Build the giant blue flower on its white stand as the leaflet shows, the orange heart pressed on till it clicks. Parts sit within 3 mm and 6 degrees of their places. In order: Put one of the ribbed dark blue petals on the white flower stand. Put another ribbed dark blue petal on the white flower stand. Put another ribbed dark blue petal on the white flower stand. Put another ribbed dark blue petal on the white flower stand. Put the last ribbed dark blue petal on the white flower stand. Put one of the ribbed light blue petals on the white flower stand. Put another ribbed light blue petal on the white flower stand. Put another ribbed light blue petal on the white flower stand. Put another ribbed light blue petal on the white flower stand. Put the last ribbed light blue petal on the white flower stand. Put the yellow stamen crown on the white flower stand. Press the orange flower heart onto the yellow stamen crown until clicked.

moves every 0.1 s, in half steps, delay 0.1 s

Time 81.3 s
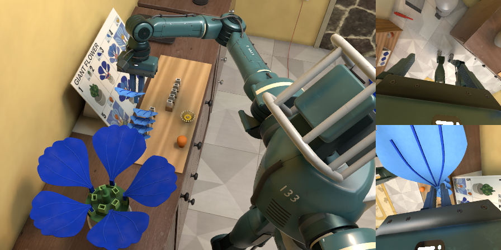C550 R472734469495597476402501521011e540702513 L503737306499600500479500598110e559693258

R476466388e429468462
R475482384
R473492382
R475498381
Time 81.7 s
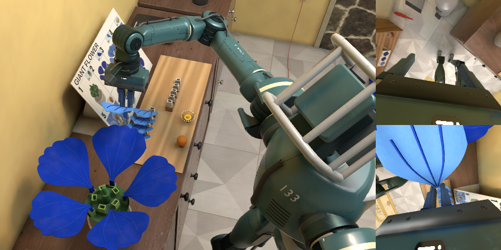C550 R466726445495597476402500522011e524695505 L503737306499600500479500598110e559693258

R475500381
R475500384e435476429
R475502381e437472420
R475504381
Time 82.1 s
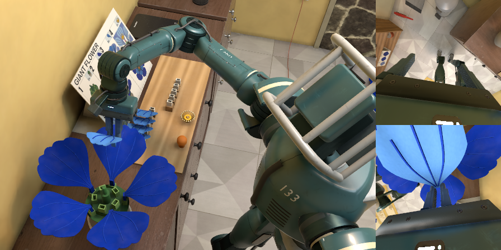C550 R461726420495597476402500522011e509691490 L503737306499600500479500598110e559693258

R474514386
R477540408
R484564437
R492574470
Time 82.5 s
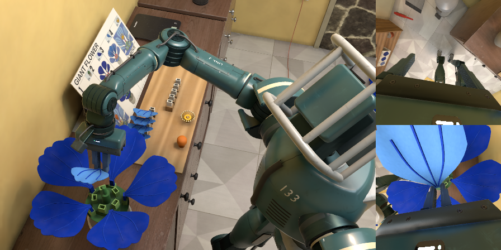C550 R456730396495597476402500521011e497689473 L503737306499600500479500598110e559693258

R496572490e496528501
R500558500e500518506
R500542503
R499522501
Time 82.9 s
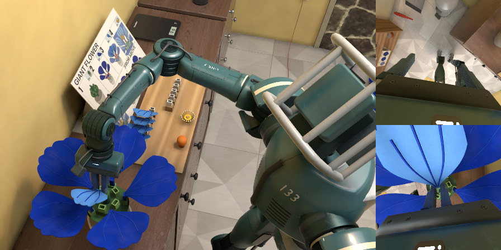C550 R455745392495597476402500521011e495694470 L503737306499600500479500598110e559693257

hold
hold
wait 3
R500498500
hold
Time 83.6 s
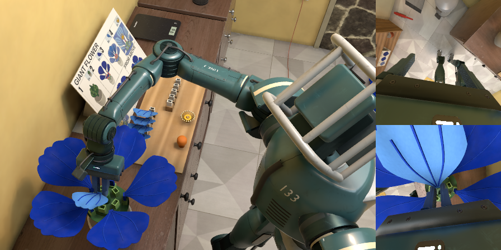C550 R455748392494597476402500521011e495696471 L503737306499600500479500598110e559693257

hold
hold
R500502500
R500508500
R499512499501502499500
